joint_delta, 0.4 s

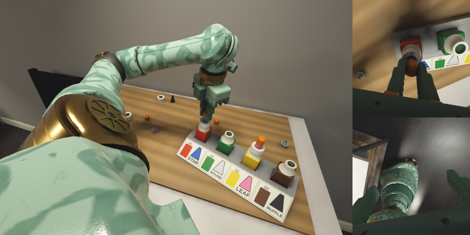R joints 144 70 -113 123 -109 122 -158, 366 -319 267, 0 1 -100, -22 -98 -1, 110. L joints 48 77 -28 123 138 -134 90, 374 388 153, 0 1 -100, -1 -100 -1, 18. Torso joints 314. Base. Head 63 42. Camera 113 75 497, 33 66 -67, 89 -45 0

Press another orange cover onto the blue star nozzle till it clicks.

L498501501500499502498515
